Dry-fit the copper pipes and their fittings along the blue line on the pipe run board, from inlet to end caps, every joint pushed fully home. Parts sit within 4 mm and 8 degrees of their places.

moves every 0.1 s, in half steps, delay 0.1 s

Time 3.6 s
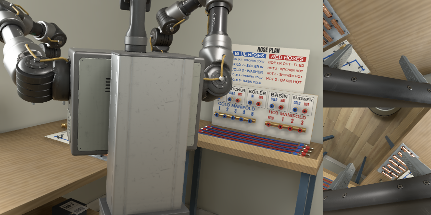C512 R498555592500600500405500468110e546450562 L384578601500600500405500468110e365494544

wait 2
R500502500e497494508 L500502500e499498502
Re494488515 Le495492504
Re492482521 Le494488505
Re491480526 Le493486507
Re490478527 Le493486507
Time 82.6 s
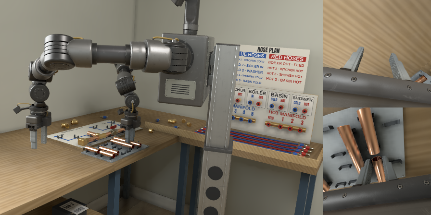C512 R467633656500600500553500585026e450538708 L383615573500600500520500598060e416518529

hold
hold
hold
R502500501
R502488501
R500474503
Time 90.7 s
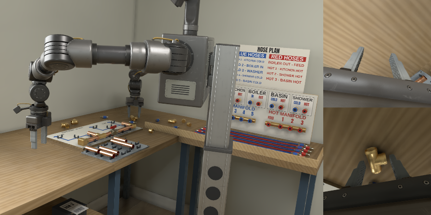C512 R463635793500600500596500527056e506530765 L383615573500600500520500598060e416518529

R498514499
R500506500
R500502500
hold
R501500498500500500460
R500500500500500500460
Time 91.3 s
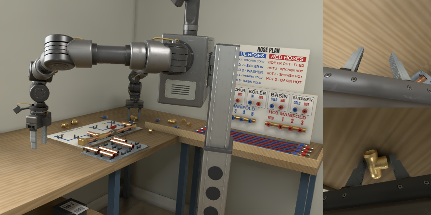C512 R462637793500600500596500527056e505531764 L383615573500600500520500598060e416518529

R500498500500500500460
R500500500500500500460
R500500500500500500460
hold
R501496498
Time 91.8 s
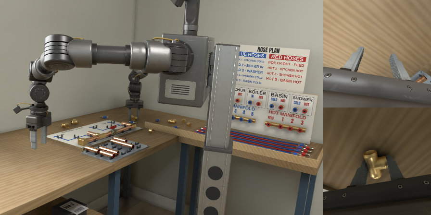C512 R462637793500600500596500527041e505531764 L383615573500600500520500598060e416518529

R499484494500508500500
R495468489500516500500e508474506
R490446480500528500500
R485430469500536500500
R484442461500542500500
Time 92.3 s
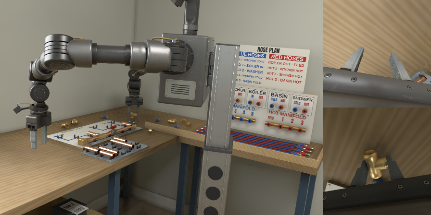C512 R461628789500600500599500510041e508525766 L383615573500600500520500598060e416518529

R480466456500542500500
R480488453498542499500
R478496452498542499500
R480500453500542500500
R478498452500544500500
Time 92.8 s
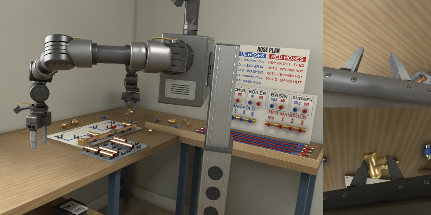C512 R455623778500600500597500474041e507524766 L383615573500600500520500598060e416518529

R478498452500542500500
R478500452500542500500
R478500452500542500500
R478500452500542500500
R478498452500542500500e477500491
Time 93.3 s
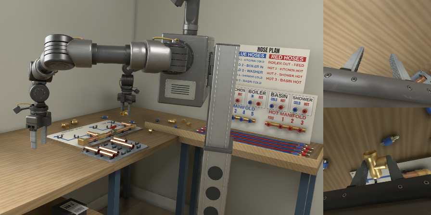C512 R450623767500600500581500442041e504526765 L383615573500600500520500598060e416518529

R479498450500542500500
R480498453499542502500
R479500450499544502500
R478500455500544500500
R478500455498542499500
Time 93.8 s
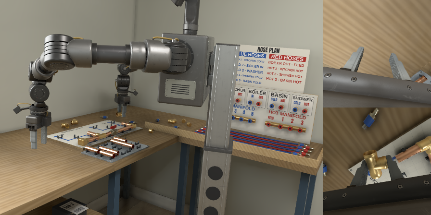C512 R444623755500600500555500416041e498527762 L383615573500600500520500598060e416518529

R482506457498542499500
R484510461500542500500
R488510472500534500500
R493508483500532500500
R497506493500558500500
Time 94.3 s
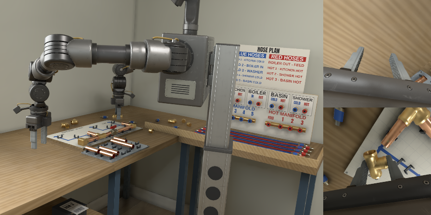C512 R441625747500600500526500403041e494531760 L383615573500600500520500598060e416518529

R497502498500592500500e503508500
R500500500500614500500
R500498500500612500500
R503498500500574500500
R500498500500532500500
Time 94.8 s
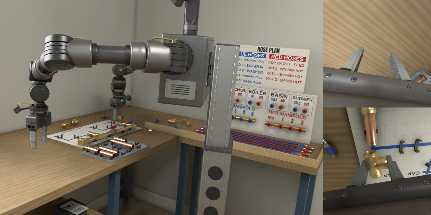C512 R440626747500600500449500414041e495533760 L383615573500600500520500598060e416518529

hold
hold
hold
R500512500
R500526500
R500536500
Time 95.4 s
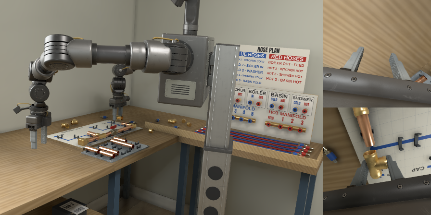C512 R441628747500600500447500415041e494535759 L383615573500600500520500598060e416518529

R498532499502500501500
R501524498
R502514497
R508506496
R511502495
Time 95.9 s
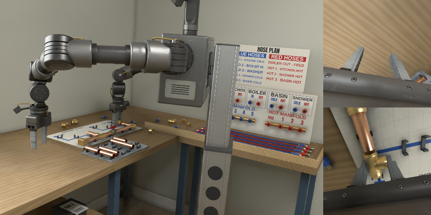C512 R441634746500600500447500415041e494538758 L383615573500600500520500598060e416518529

R512500494
R513498492
R514498491
R513498492
R510500493
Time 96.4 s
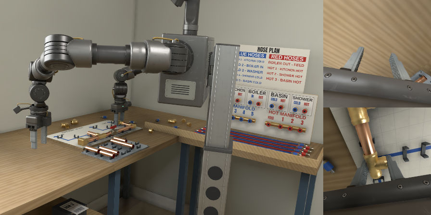C512 R444634744500600500447500415041e496538759 L383615573500600500520500598060e416518529

R508500496
hold
hold
hold
R501500498500500500510
hold
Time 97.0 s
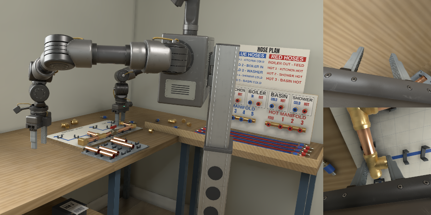C512 R445634744500600500447500415045e497538760 L383615573500600500520500598060e416518529

hold
hold
R500492500e499488502
R500478500
R500456497500498500500
R504436491500492500500
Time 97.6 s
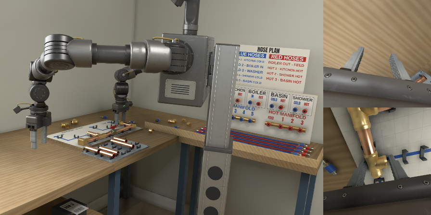C512 R445631744500600500447500415051e497535760 L383615573500600500520500598060e416518529

R506430477500480500474e501460508
R511444461500470500500e496460505
R516468445498462499500e488470499
R518486431498460499500e480478493
R518498424500458500500e474486488
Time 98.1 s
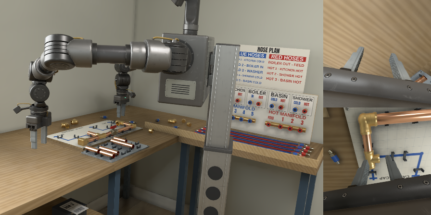C512 R447619735500600500467500405026e496527761 L383615573500600500520500598060e416518529

R520500421500460500500e466490483
R521500419500460500500
R521500419498460499500e460496476
R521500419500458500500e454492472
R521500419500458500500e452494470
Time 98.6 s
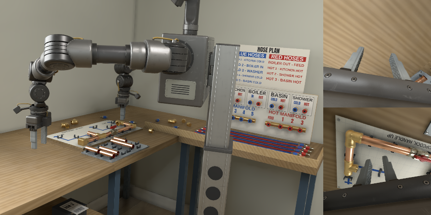C512 R452619716500600500501500400025e487525756 L383615573500600500520500598060e416517529

R521500419500460500500e450500466
R520498421498460499500e444492457
R520498421498460499500e439484451
R523500420500460500500
R521500419500460500500
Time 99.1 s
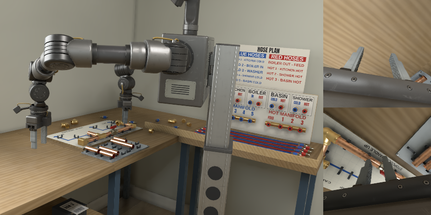C512 R457619696500600500535500406025e473523746 L383615573500600500520500598060e416518529

R521500419500458500500
R520500421498458499500
R522500422500460500500e440494427
R521500419500460500500e436484411
R521500419500460500500e440488405
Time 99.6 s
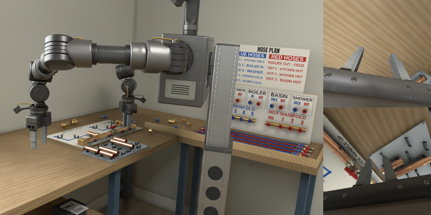C512 R462619676499600500566500424025e458524728 L383615573500600500520500598060e416518529

R521500419501460498500e450506409
R522500422501460498500e457512409
R522500422500460500500e461510410
R520500421497460500500e469502403
R521506424500458500500e468490398
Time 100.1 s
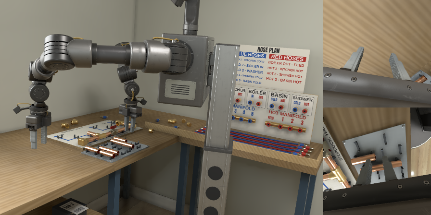C512 R467619657500600500587500451025e447525705 L383615573500600500520500598060e416518529

R517514433500458500500e478498408
R513520448500464500500e485506432
R510520465498472499500e495516459
R505514484500460500500
R502506494500426500500
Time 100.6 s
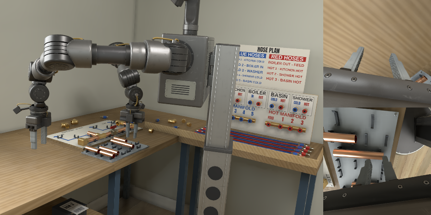C512 R470623643500600500598500480025e443526690 L383615573500600500520500598060e416518529

R501500498500396500500
R500498500500382500500
R500500500500382500500
R502500501500382500500e498490496
R502500501500404500500
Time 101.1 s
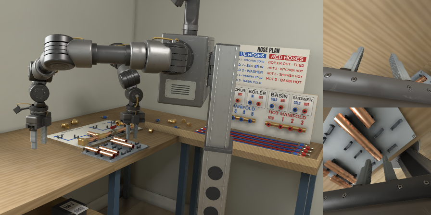C512 R470623643500600500578500563025e443526689 L383615573500600500520500598060e416518529

R500500500500448500500
R500500500500484500500
hold
hold
hold
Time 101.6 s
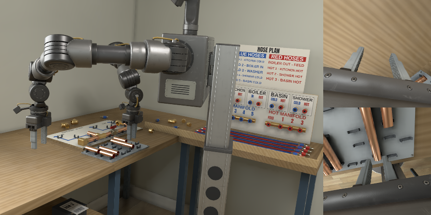C512 R470623643500600500553500585025e443525689 L383615573500600500520500598060e416518529

R500516500
R498530499
R498540499
R500536500
R502532501
R502524501
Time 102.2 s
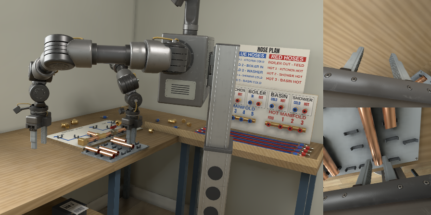C512 R470630643500600500553500585025e444533689 L383615573500600500520500598060e416518529

R501514498
R501506498
hold
R500502497498500499475
hold
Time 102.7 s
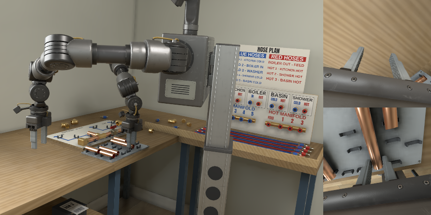C512 R470633643500600500553500585025e445534690 L383615573500600500520500598060e416518529

hold
hold
R500500500
R500490500500502500500
R498472503500504500500
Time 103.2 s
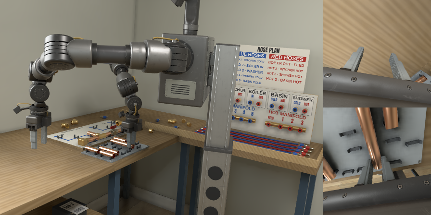C512 R470632643500600500553500585020e445534690 L383615573500600500520500598060e416518529

R491444513500514500500
R483424527500526500500
R472424542502536501500
R465438556502540501500e509430566
R460464565500540500500e519452580
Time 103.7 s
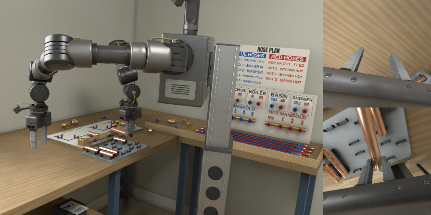C512 R465617650500600500571500571020e445519699 L383615573500600500520500598060e416518529

R455484569500540500500
R455498569500540500500
R455500569500540500500
R455500569500540500500
R455498569502540501500
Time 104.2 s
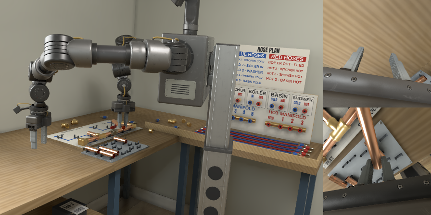C512 R454615667500600499590500543020e453515720 L383615573500600500520500598060e416518529

R455498569502540501500
R457500570502540501500
R457500570500540500500
R455500569500540500500e529492541
R455498569500540500500
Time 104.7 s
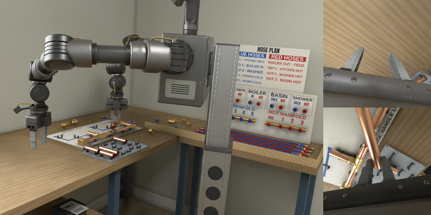C512 R444615684500600500599500510020e461514733 L383615573500600500520500598060e416518529

R455498569502540501500
R455498569502540501500
R456500567502540501500
R455504569500540500500
R456508567500540500500
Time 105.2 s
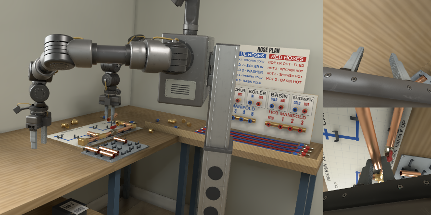C512 R433615701500600500597500476020e467514740 L383615573500600500520500598060e416518529

R459524559500540500500
R466538550502538501500
R479542536502532501500
R485532524502522501500
R492518511502512501500
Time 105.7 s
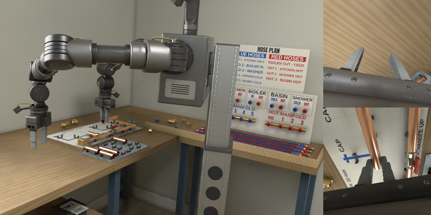C512 R426623713500600500586500449020e468520741 L383615573500600500520500598060e416518529

hold
hold
R501498498500500500500
hold
R503506500
R503520500e496506495
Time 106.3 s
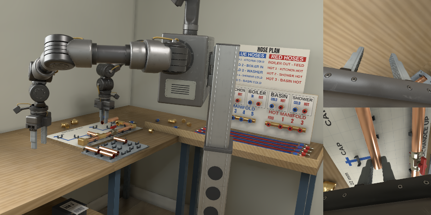C512 R425624713500600500585501447020e468521741 L383615573500600500520500598060e416518529

R503530500
R500532500
R500528500
R502520501
R502512504
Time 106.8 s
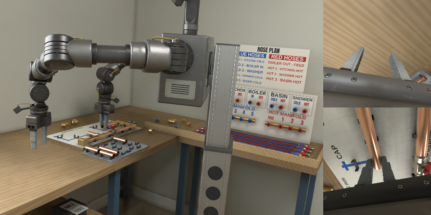C512 R426631713500600500585500447020e467525740 L383615573500600500520500598060e416518529

R505504506
R507500510
R508498513
R509500514
R509500514
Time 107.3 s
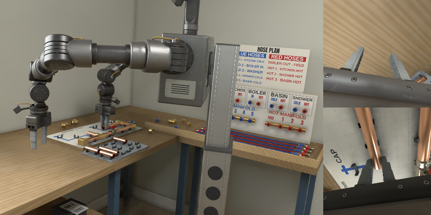C512 R427632715500600500585500447020e469525742 L383615573500600500520500598060e416518529

R509500511
R504498508
R502498504
hold
hold
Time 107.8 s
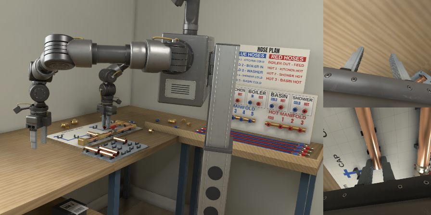C512 R428632717500600500585500447020e470525743 L383615573500600500520500598060e416518529

hold
R500500500498500499510
hold
hold
hold
hold
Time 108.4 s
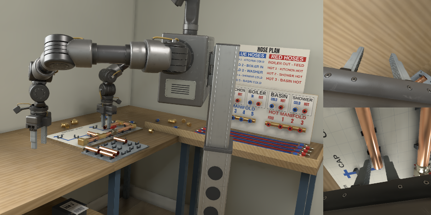C512 R428632717500600499585500447030e470525743 L383615573500600500520500598060e416518529

hold
R501492498
R501478498
R505464504
R515454511
R532460523500500500526
R552474538e546474543
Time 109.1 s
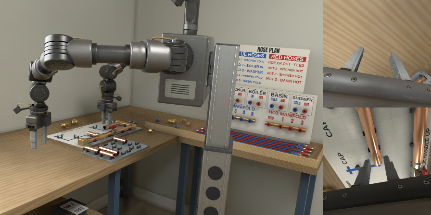C512 R430625718500600500585500447030e474520747 L383615573500600500520500598060e416518529

R572492554500498500500
R586498565
R596500569
R598500573e609512561
R599500574500498500500e611510555
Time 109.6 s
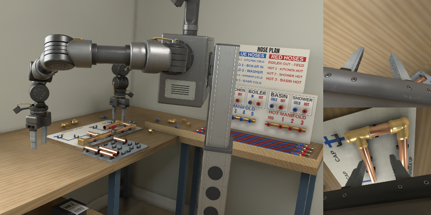C512 R449623732500600500585500448056e495519761 L383615573500600500520500598060e416518529

R600500573e612504547
R597500570e609498537
R599500572501498498500e618506531
R598500573e621514524
R599500574
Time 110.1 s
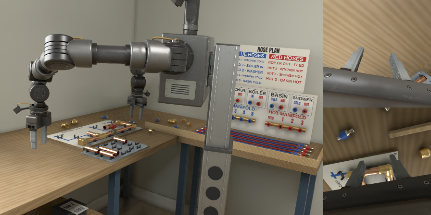C512 R473623750500600500586500449056e524520770 L383615573500600500520500598060e416518529

R599500574
R599500572500498500500
R597500570
R598500573
R598500573
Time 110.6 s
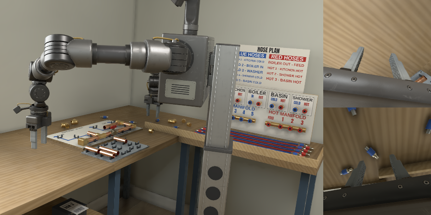C512 R498623767500600500587500450056e552521770 L383615573500600500520500598060e416518529

R599500574500498500500
R592504567
R581508561e557504482
R564512549e539506487
R543510533
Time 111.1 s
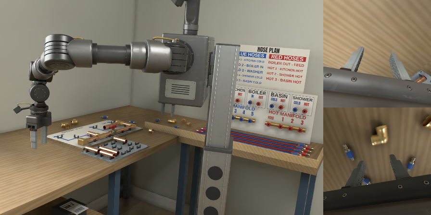C512 R521624784500600499587500451056e569521765 L383615573500600500520500598060e416518529

R524508518
hold
hold
hold
hold
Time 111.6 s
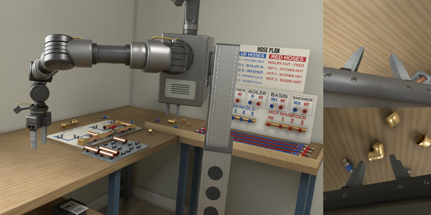C512 R525625787500600500587500451056e571521765 L383615573500600500520500598060e416518529

hold
R499516502500502500500
R499532502500506500500
R500544503
R500546500
R500540500
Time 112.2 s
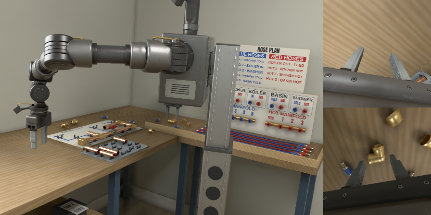C512 R525632788500600500586500449056e566522766 L383615573500600500520500598060e416518529

R501528498
R501514498e483494507
R501506498
hold
hold
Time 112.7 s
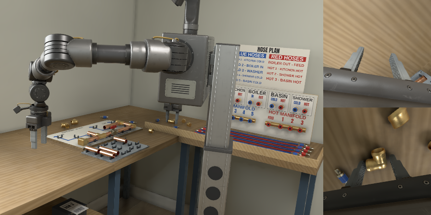C512 R525637787500600500586500449056e562521768 L383615573500600500520500598060e416518529

hold
R500500500500500500460
R500500500500500500460
R500500500500500500460
R500500500500500500460
R500500500500500500490
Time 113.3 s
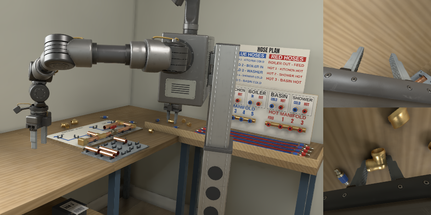C512 R525637787500600500586500449041e561521768 L383615573500600500520500598060e416518529

R500500500500500500490
R498492499500500500490
R497480498
R487458491
R475434480
R454428462
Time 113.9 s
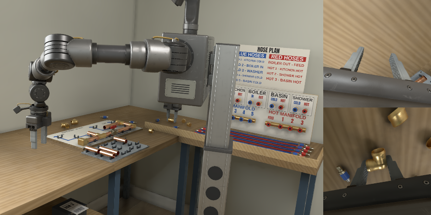C512 R523632786500600500586500449041e566520767 L383615573500600500520500598060e416518529

R434446447
R417468437
R409488431
R407498428
R408500426500502500500
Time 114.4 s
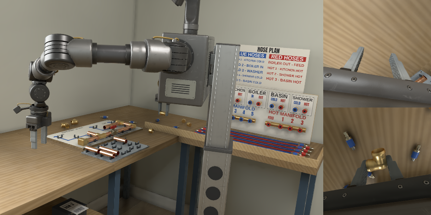C512 R505622773500600500586500449041e555520769 L383615573500600500520500598060e416518529

R408498426
R407498428
R408500429
R407500428
R407500428
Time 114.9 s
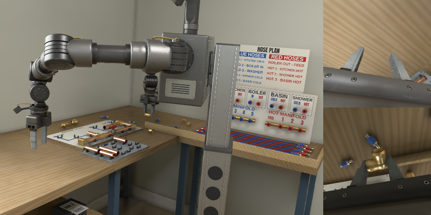C512 R483622755500600500585500448041e530522771 L383615573500600500520500598060e416518529

R407498428
R408498429
R408498429
R408500429e388502461
R408500429e394504455
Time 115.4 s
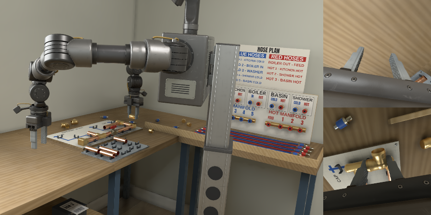C512 R459622738500600500585500448041e503525764 L383615573500600500520500598060e416518529

R407498428e393502447
R407498428
R408500429
R408500429500502500500
R413504432
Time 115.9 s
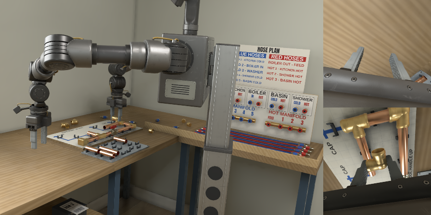C512 R436622721500600500585500448041e478526750 L383615573500600500520500598060e416518529

R423514439
R441518452
R461518469
R477510484
hold
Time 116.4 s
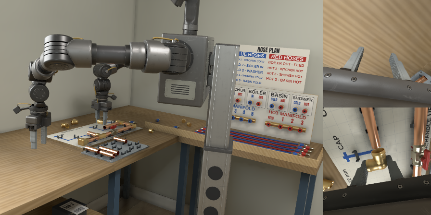C512 R421626709500600500585500447041e466529738 L383615573500600500520500598060e416518529

hold
hold
R500514500
R500528500
R503536500
